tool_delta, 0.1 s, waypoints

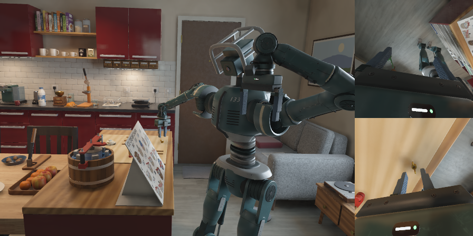R -95 501 1820, 0 100 0, 79 0 61, 34. L 255 139 791, 0 100 0, -58 0 82, 110. Base. Camera 564, 1 20 98, 100 -3 0

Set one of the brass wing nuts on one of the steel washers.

R501502507500500499500 L500500500 B500500500
